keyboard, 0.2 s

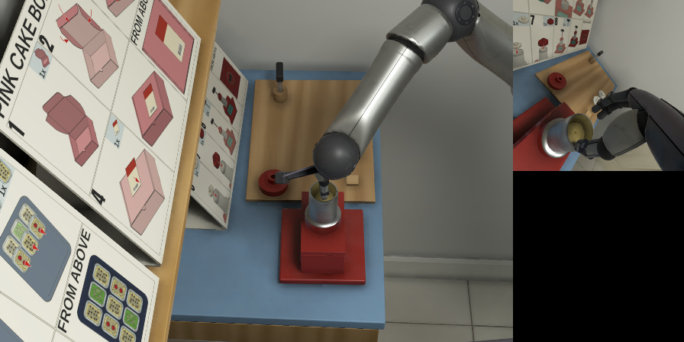R 65 1152 959, 0 100 0, 2 0 100, 43, tips 12 12 105, 20 67 105, 5 67 106, -9 34 55. Base. Camera 1352, -3 76 65, 100 4 0

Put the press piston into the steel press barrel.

> d3 r5 w13 q2 x9 thumb 0 5 0 index 0 -4 1 middle 0 -6 0
